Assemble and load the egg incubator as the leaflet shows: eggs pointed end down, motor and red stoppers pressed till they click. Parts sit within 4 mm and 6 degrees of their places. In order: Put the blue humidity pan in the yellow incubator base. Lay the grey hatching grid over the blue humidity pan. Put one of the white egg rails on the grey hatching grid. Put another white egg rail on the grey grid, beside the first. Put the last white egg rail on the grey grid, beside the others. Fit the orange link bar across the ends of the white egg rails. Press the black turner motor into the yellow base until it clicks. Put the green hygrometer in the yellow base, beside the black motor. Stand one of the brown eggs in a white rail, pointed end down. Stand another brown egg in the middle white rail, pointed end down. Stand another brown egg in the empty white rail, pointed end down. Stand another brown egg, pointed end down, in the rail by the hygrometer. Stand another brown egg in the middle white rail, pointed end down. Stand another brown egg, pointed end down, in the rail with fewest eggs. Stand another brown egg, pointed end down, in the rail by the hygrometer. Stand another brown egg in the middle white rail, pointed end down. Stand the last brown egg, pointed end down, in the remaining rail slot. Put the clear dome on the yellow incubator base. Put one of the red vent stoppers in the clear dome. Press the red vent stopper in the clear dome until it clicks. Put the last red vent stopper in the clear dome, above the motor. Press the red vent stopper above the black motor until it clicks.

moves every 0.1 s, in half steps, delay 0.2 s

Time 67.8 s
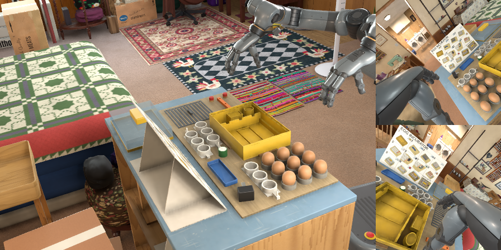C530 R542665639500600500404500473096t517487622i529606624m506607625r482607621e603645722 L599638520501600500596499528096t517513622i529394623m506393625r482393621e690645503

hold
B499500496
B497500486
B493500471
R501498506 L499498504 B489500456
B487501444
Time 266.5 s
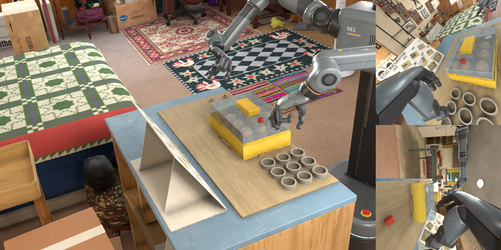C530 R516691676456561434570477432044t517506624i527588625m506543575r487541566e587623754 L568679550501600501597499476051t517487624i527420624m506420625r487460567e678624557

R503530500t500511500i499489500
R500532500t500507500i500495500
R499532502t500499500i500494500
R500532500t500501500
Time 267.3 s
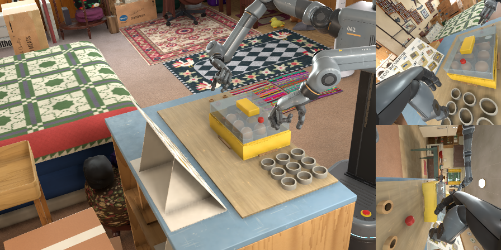C530 R516705676456561434570477433019t517521623i526569625m506543575r487541566e583630753 L568679550501600501597499476051t517487624i527420624m506420625r487460567e678624557

R500528500
R500522500
R500512500
hold
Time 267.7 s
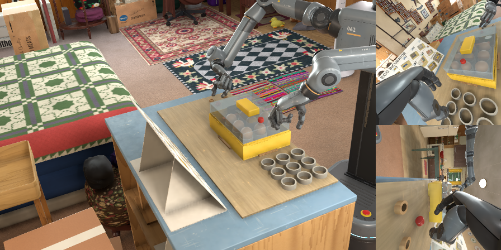C530 R516711676456561434570477433019t517522624i526570625m506543575r487541566e581633752 L568679550501600501597499476051t517487624i527420624m506420625r487460567e678624557

hold
R501510498t500501500i500499500
R500522497502502501500t500502500
R498528496
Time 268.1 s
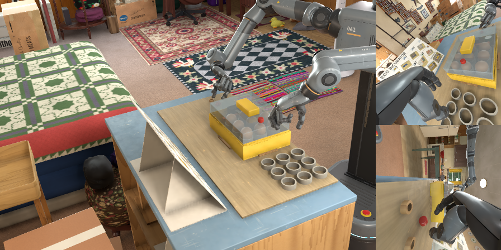C530 R516713677456561434570477433019t517522624i526570625m506543575r487541566e581634752 L568679550501600501597499476051t517487624i527420624m506420625r487460567e678624557

R498526499
R500524500
R500520500
R500512500
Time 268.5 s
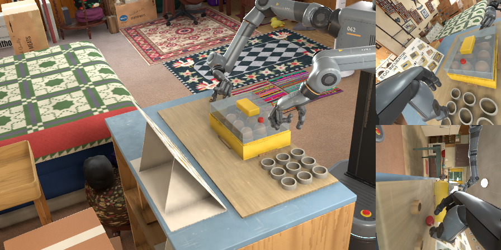C530 R515718676455561434570478432017t517523624i526570625m506543574r487541566e579637751 L568679550501600501597499476051t517487624i527420624m506420625r487460567e678624557

hold
hold
Rt501502500i500496500
Rt500504500i499494500
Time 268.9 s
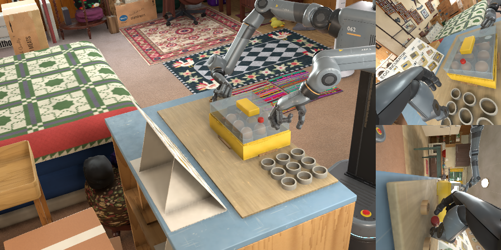C530 R515720676455561435570478432016t516524624i526569625m506543574r487541566e579638751 L568679550501600501597499476051t517487624i527420624m506420625r487460567e678624557

Rt500505500i499494500
Ri499493500
Rt500504500i499493500
Rt501502500i500497499
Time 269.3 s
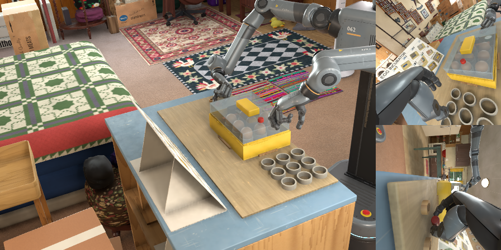C530 R515721676455561435570478432009t516528624i525563625m506543575r487541566e579638751 L568679550501600501597499476051t517487624i527420624m506420625r487460567e678624557

Rt501506499i499494498
Rt502512496i499489495m500500497r500500497
Rt502517495i499484494
Rm500500497r500500497
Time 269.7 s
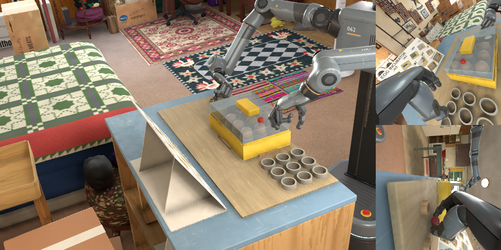C530 R515721676455561435570478432007t516529624i525561625m506543574r487541566e579638751 L568679550501600501597499476051t517487624i527420624m506420625r487460567e678624557

Ri499484494m500500497r500500497
Rm500500497r500500497
Rt505516496m500500497
Rm500500497r500500497
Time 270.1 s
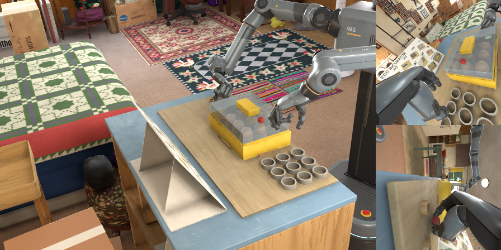C530 R515721676455561435570478432006t514529623i525560625m506544570r487541562e579638751 L568679550501600501597499476051t517487624i527420624m506420625r487460567e678624557

hold
Rm500500497r500501497
hold
R500496500
R500480500m500501498r500501499
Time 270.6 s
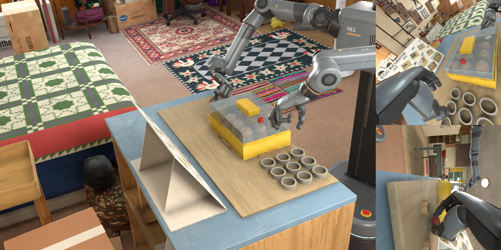C530 R515721676455561435570478432006t515529623i525560625m506544566r487541558e579638751 L568679550501600501597499476051t517487624i527420624m506420625r487460567e678624557

R501462498
R502448494
R503442490500502497500
R502448484507508485500
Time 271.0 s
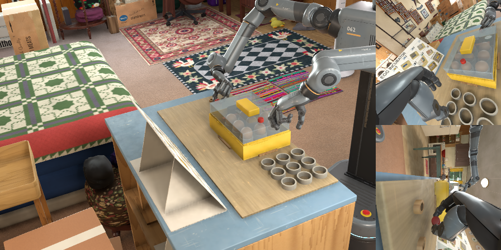C530 R515715676455561435570478432006t515529623i525560625m506545564r486542557e581634752 L568679550501600501597499476051t517487624i527420624m506420625r487460567e678624557

R500458477514516470500
R500464467517520460500
R501468463518522458500
R500468462518522458500
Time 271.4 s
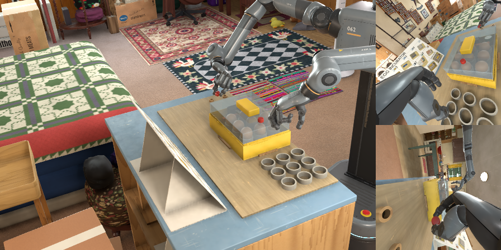C530 R516705672460571443560473424006t515529623i525560625m506545564r486542557e583629752 L568679550501600501597499476051t517487624i527420624m506420625r487460567e678624557

R500468462518522458500
R500470462518522458500
R500470462518524458500
R500470462519524456500
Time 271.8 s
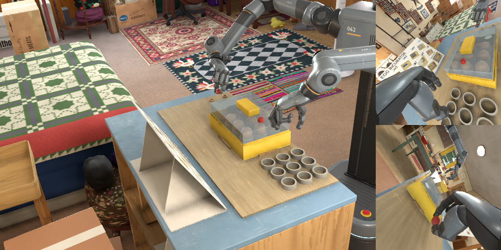C530 R516699664477588459537469412006t515529623i525560625m506545564r486542557e580629750 L568679550501600501597499476051t517487624i527420624m506420625r487460567e678624557

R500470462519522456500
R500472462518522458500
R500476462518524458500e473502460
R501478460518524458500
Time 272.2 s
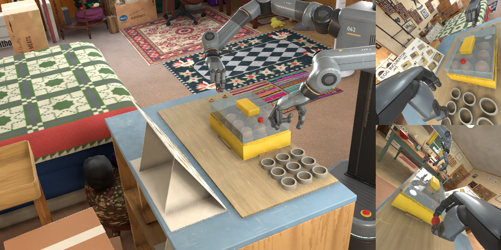C530 R517693656500597474512474404006t515529623i525560625m506545564r486542557e575632744 L568679550501600500597499476051t517487624i527420624m506420625r487460567e678624557

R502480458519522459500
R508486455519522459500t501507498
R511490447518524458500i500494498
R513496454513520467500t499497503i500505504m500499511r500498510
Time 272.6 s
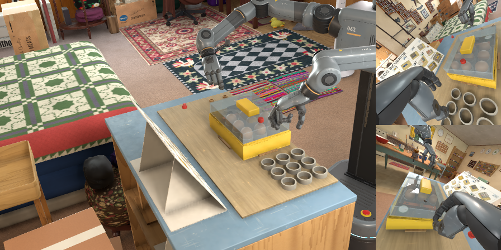C530 R518689648527595485489488401000t518539621i524550621m506545564r486542557e569633734 L568679550501600500597499476051t517487624i527420624m506420625r487460567e678624557

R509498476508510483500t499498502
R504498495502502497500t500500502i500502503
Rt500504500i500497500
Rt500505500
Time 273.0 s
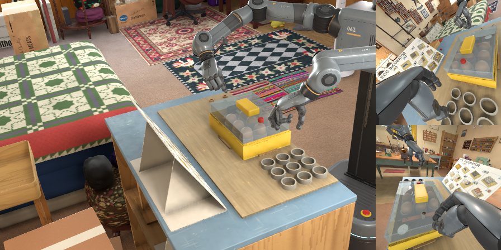C530 R520688640543590489476500403000t517537623i524554625m506543573r487540566e566634728 L568679550501600501597499476051t517487624i527420624m506420625r487460567e678624557

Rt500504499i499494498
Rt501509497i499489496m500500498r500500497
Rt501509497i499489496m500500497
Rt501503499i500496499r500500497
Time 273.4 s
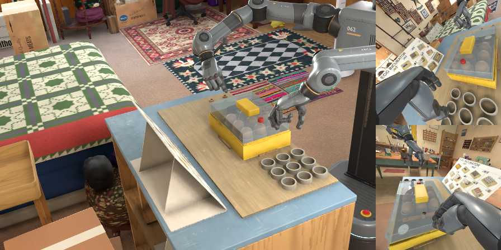C530 R520688641543590489477499403000t516540624i524551625m506544575r487540567e567634729 L568679550501600501597499476051t517487624i527420624m506420625r487460567e678624557

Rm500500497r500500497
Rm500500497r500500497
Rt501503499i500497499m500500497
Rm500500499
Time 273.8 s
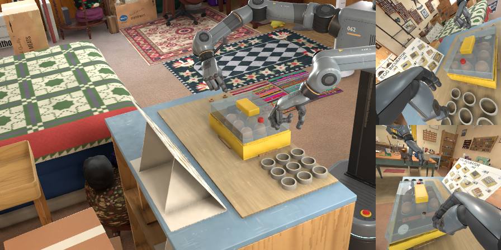C530 R520688641543590489477499403000t516540623i524550625m506544571r487541563e567634729 L568679550501600501597499476051t517487624i527420624m506420625r487460567e678624557

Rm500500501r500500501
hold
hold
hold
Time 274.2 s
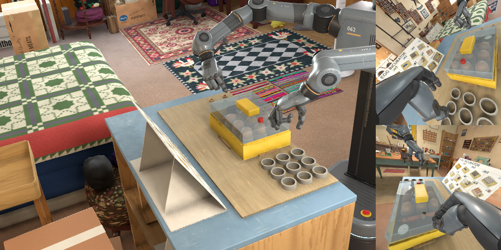C530 R520688641543590489477499403000t516540623i524550625m506544570r487541562e567634729 L568679550501600501597499476051t517487624i527420624m506420625r487460567e678624557

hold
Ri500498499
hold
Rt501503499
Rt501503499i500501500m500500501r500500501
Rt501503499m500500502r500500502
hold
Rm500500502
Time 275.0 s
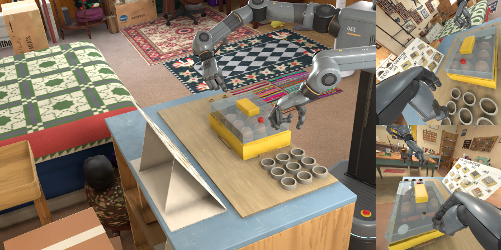C530 R520688641543590489477499403000t516538624i524548624m506544572r487541564e567634729 L568679550501600501597499476051t517487624i527420624m506420625r487460567e678624557

Rr500500501
hold
hold
hold
hold
Rt500503499
hold
hold
hold
hold
hold
Rm500500499
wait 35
R498496493497502500500
R491488483489504504500
R482478468481506508500
R470468454473512512500
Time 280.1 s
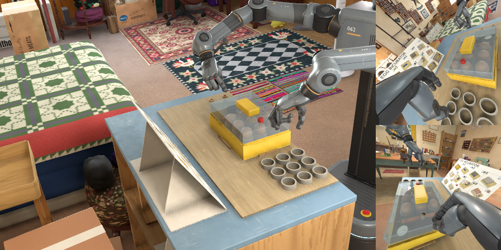C530 R519687639541590485475495403000t515538623i524548624m506544572r487541565e567634729 L568679550501600501597499476051t517487624i527420624m506420625r487460567e678624557

R458456444466518514500e498506496
R445448441459524516500e498506496
R431440443457532519500e498506496
R416440451458542518500e498510496
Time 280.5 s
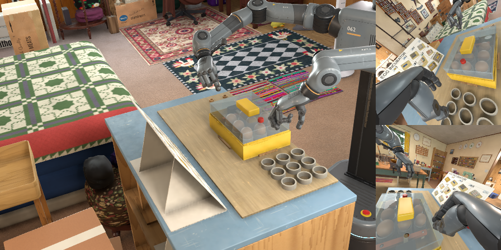C530 R510678627529587460466470411000t515538623i524548624m506544572r487541565e566635727 L568679550501600501597499476051t517487624i527420624m506420625r487460567e678624557

R404446467463550514500e498512496
R395460488471558510500e498516499
R394478508480562502500e498516499
R399506527491562495500e498520499
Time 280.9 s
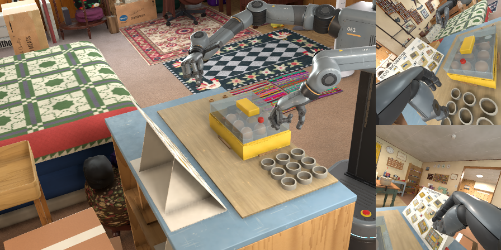C530 R489666618501574433444445438000t515538623i524548624m506544572r487541565e565638726 L568679550501600501597499476051t517487624i527420624m506420625r487460567e678624557

R409534540501562486500
R433562546511556476500e497524498
R456580552519550469500e498520499
R486598550524538463500e497520498
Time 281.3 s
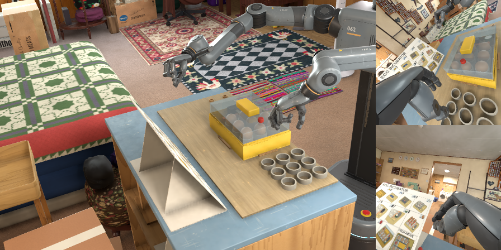C530 R469671627479575437418451469000t515538623i524548624m506544572r487541565e565641725 L568679550501600501597499476051t517487624i527420624m506420625r487460567e678624557

R507598546525528461500e500516497
R526594538527520460500e497516495
R538582530524512463500e498512496
R542568521522504466500e498510493
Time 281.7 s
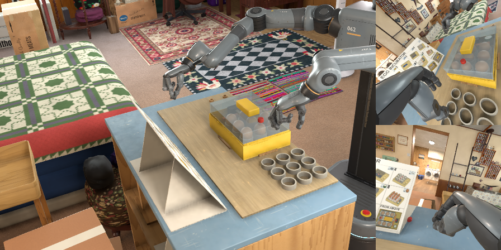C530 R470693637490589455403481483000t515538623i524548624m506544572r487541565e565645725 L568679550501600500597499476051t517487624i527420624m506420625r487460567e678624557

R536548516515502474500i500502500e500508497
R528534512511500480500
R516516505506500489500
hold
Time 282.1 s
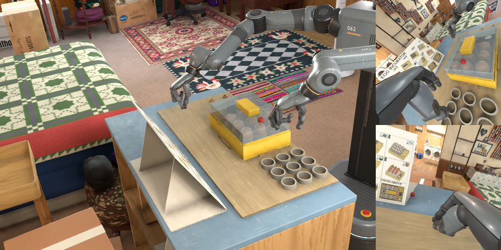C530 R479705641508594466401503485000t515538623i524548624m506544572r487541565e565647724 L568680550501600501597499476051t517487624i527420624m506420625r487460567e678624557

hold
hold
B504500500
B514500500
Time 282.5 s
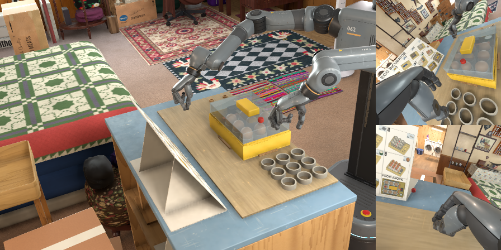C530 R479705641510594467401505485000t515538623i524548624m506544572r487541565e565647724 L568679550501600501597499476051t517487624i527420624m506420625r487460567e678624557

R498502499 B529500500
B542500500
B550500500
B554500500
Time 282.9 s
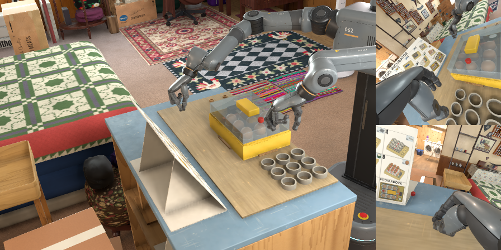C530 R471705635509594467401504485000t515538623i524548624m506544572r487541565e556647717 L560679544500600500597500476051t517487624i527420624m506420625r487460567e670624550

B551500500
B544500500
B533500500
B518500500
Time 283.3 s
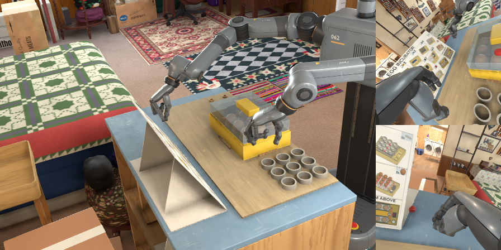C530 R455706619510594467401505485000t515538623i524548624m506544572r487541565e540647702 L543680528501600501597499476051t517487624i527420624m506420625r487460567e654624535

hold
hold
hold
hold
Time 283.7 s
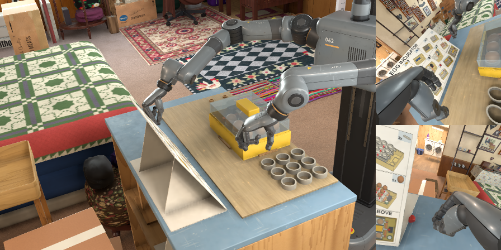C530 R452705616510594467401505485000t515538623i524548624m506544572r487541565e537647699 L540679525501600501597499476051t517487624i527420624m506420625r487460567e651624532

hold
hold
hold
hold
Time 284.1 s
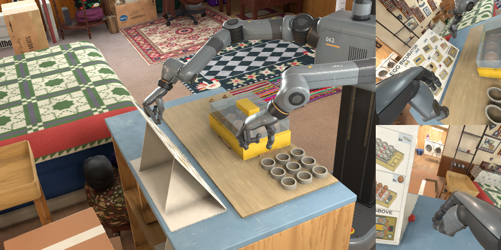C530 R451706616510594467401505485000t515538623i524548624m506544572r487541565e537647699 L540680525501600501597499476051t517487624i527420624m506420625r487460567e651624532

hold
hold
hold
hold
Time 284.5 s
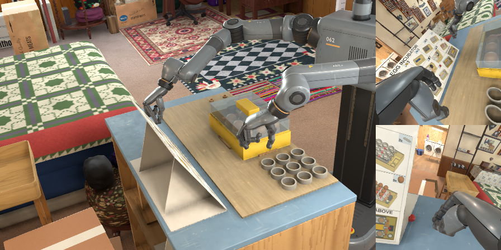C530 R452705617510594467401505485000t515538623i524548624m506544572r487541565e537647699 L540679526501600501597499476051t517487624i527420624m506420625r487460567e651624532

hold
hold
hold
hold
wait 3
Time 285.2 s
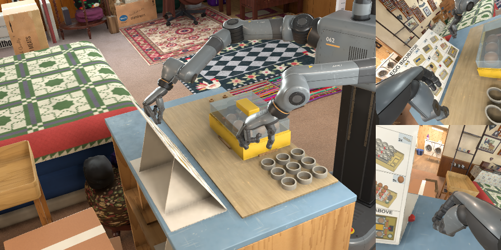C530 R452705617510594467401505485000t515538623i524548624m506544572r487541565e537647699 L540679526501600501597499476051t517487624i527420624m506420625r487460567e651624532

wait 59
R499508489502492501500t501502499i500503501
R497516475502486501500t501495500i501512503m500500501
R498520468502482501500t501486500i502520502m500500502r500500501
R496522466502480501500t501482500i502521501m500500503r500500502
R496520466502480501500i501517499
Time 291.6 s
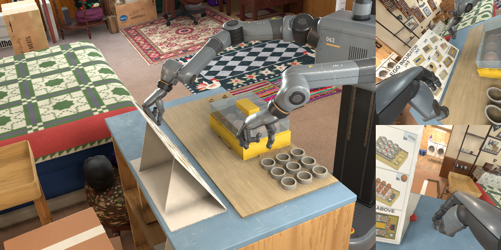C530 R451708613512594468403505478000t515536623i524553626m506544572r487541565e536649695 L540679526501600500597499476051t517487624i527420624m506420625r487460567e651624532

R496520466503480502500i501509499
R496522466503480502500t500498500i500503499
R496522466503480502500
R498518468502482501500
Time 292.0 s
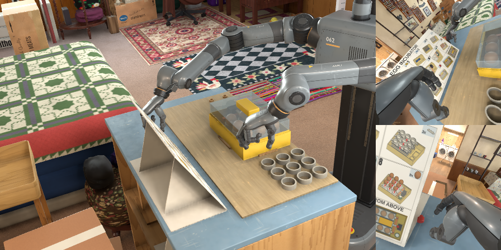C530 R451712606516595472407504463021t516520623i526572626m506544575r487541567e535653685 L540679526501600500597499476051t517487624i527420624m506420625r487460567e651624532

R498516473502486501500
R497508485502492501500t501501500i500499500
R498502496
hold
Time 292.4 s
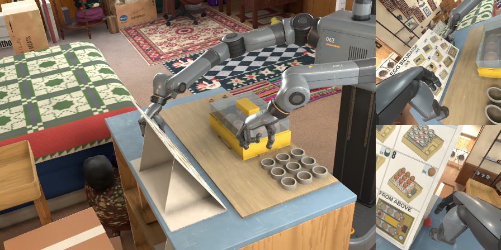C530 R450716600518595476412505452021t516520623i526572625m506544575r487541567e535655675 L540679525501600500597499476051t517487624i527420624m506420625r487460567e651624532

hold
hold
R505510491t500501500i500499500
R509518482t500503500i500496499m500500499r500500499
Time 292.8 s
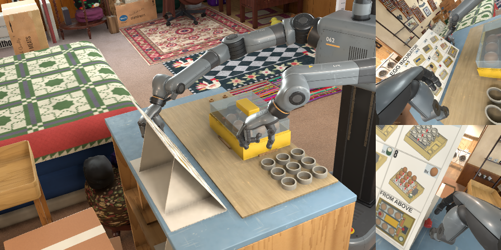C530 R450716600518595476413504452020t517521623i526571625m506544575r487541567e535655675 L540679526501600501597499476051t517487624i527420624m506420625r487460567e651624532

R509524482t500501500i500499500m500501500r500499500
R506526489500502500500m500501500
R504524495m500500501r500500501
R501520498
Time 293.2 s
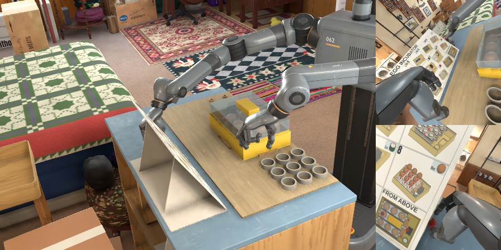C530 R451720597518595476412505452017t517523623i526569625m506544575r487540566e535658673 L540679525501600501597499476051t517487624i527420624m506420625r487460567e651624532

R500510500
hold
R500506500i500501500
Rt500502500i500498500m500500499
